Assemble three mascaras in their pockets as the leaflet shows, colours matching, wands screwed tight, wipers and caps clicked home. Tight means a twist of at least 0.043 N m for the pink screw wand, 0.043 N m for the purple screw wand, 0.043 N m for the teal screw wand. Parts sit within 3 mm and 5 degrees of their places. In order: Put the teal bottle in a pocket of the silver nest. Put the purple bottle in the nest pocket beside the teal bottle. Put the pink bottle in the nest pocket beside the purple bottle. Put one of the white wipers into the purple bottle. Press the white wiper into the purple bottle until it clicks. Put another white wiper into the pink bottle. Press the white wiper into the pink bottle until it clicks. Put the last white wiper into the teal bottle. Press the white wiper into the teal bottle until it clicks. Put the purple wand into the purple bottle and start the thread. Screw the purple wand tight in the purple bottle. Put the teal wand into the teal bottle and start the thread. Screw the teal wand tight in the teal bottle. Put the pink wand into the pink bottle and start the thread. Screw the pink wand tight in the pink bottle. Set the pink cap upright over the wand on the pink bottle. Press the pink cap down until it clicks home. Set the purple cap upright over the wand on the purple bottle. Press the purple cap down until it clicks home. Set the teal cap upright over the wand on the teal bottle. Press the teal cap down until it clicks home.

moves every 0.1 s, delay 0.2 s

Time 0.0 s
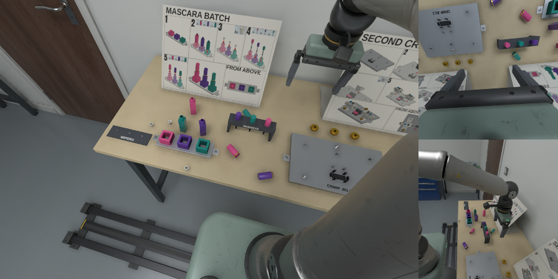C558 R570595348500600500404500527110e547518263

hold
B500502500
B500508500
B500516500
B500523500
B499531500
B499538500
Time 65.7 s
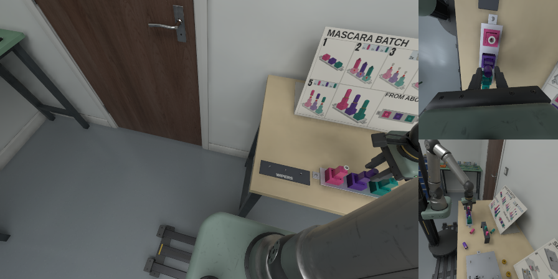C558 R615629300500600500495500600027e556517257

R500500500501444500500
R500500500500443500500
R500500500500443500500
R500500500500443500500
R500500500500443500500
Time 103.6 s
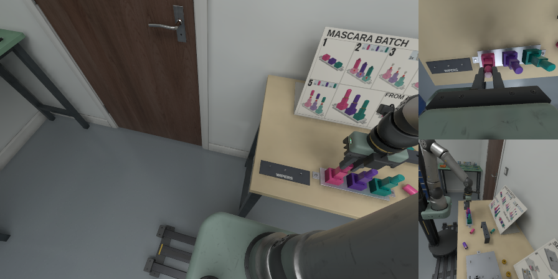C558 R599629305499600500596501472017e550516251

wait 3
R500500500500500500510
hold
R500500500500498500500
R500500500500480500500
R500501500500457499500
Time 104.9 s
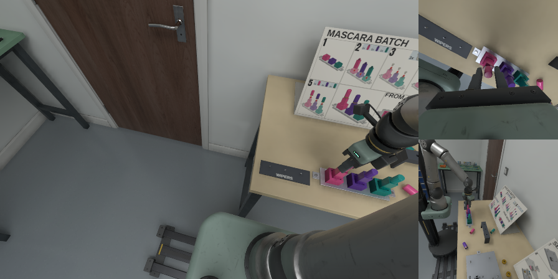C558 R599629304500600500589500546027e550516251

R500500500500442500500
R500500499500442500500
R500500499499442500500
R500500500499442500500
R500500501500442501500
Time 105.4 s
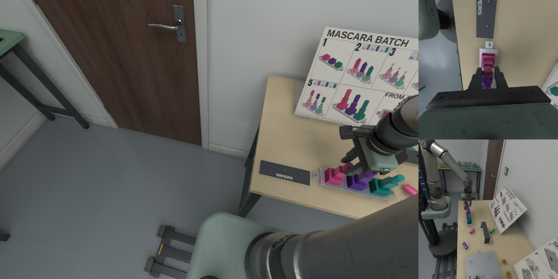C558 R599629304500600500498500600027e550516251

R500500500500443501500
R500500500500443500500
R500500500500442500500
R500500500500442500500
R500500500500442500500
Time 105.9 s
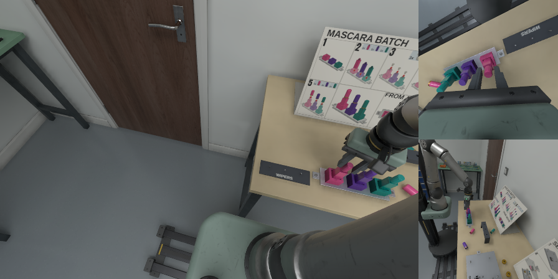C558 R599629304500600500410500544027e550516251

R500500500500442500500
R500500500500442500500
R500500500500442500500
R500500500500442500500
R500500500500442500500
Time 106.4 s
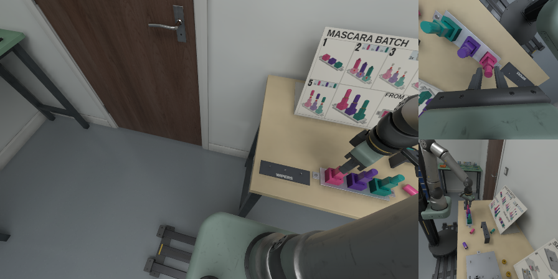C558 R599629304500600500420500440027e550516251

R500500500500442500500
R500500500500444500500
R500500500500462500500
R500500500500485500500
hold
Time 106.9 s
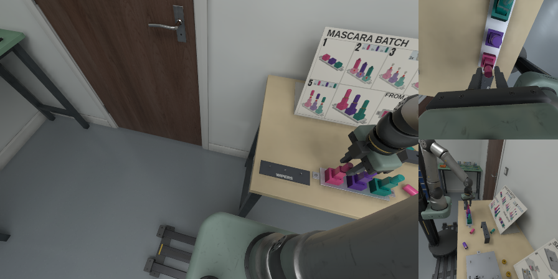C558 R599629304500600500517500401027e550516251

hold
R500500500500500500483
hold
hold
hold
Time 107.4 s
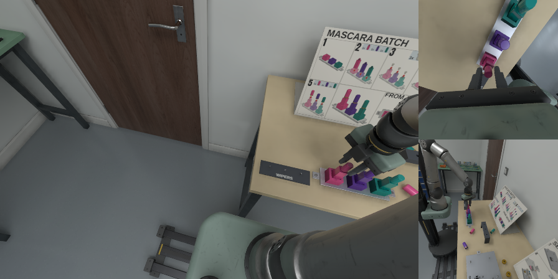C558 R599629304500600500530500405017e550516251

R500500500500510500500
R500500500500533500500
R500500500500551500504
R500501500500557500500
R500501500500559500500
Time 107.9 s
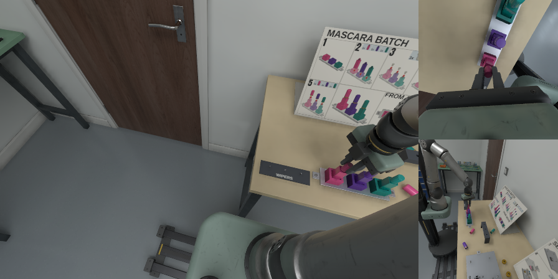C558 R599629304500600500508500400017e550516251

R500501500500559500500
R500501500500558500500
R500501500500559500500
R500501500500559500500
R500500500500559500500
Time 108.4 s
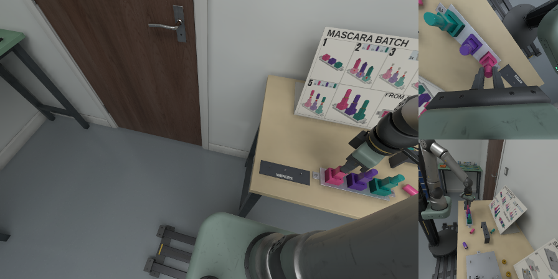C558 R599629304500600500414500448017e550516251

R500501500500559500500
R500501500500559500500
R500501500500559500500
R500501500500559500500
R500501500500559500500
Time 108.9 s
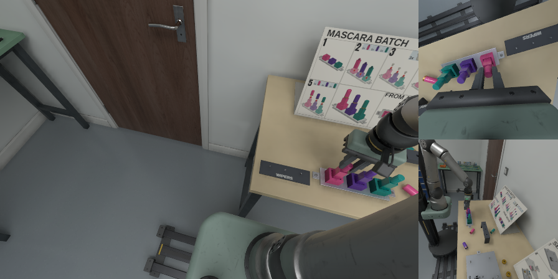C558 R599629304500600500416500555017e550516251

R500501500500559500500
R500501500500559500500
R500501500500558500500
R500501500500559500500
R500501500500559500500
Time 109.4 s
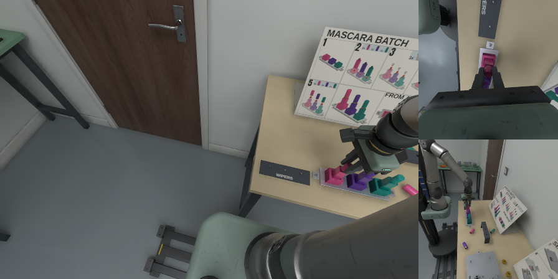C558 R599630304500600500513500599017e550516251

R500501500500559500500
R500501500500559500500
R500501500500559500500
R500501500500559500500
R500501500500549500500
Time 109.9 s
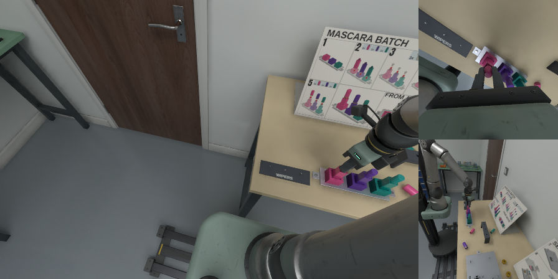C558 R599630304500600500595500532017e550516251

R500500500500526500500
hold
R500500500500501500500
hold
hold
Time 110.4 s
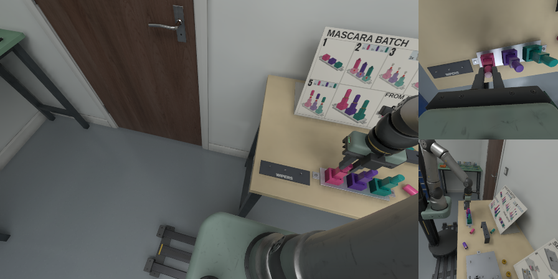C558 R599630304500600500594500465017e550516251

R500500500500500500510
hold
hold
hold
R500500500500491500500
R500500500500469500500
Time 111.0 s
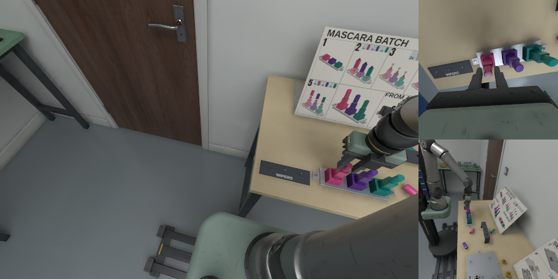C558 R599630304500600500593500464027e550516251

R500500500500450500500
R500500500500444500500
R500500500500443500500
R500500500500443500500
R500500500499443500500
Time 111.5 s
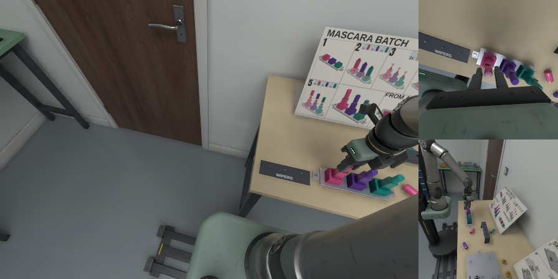C558 R599630304500600500596500527027e550516251

R500500500499443500500
R500500500500443500500
R500500500500443501500
R500500500500443501500
R500500500500444500500
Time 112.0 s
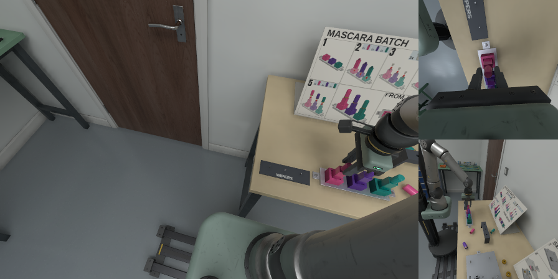C558 R599630304500600500510500600027e550516251

R500500499500444500500
R500500500500443500500
R500500500500443500500
R500500500500443500500
R500500500500443500500
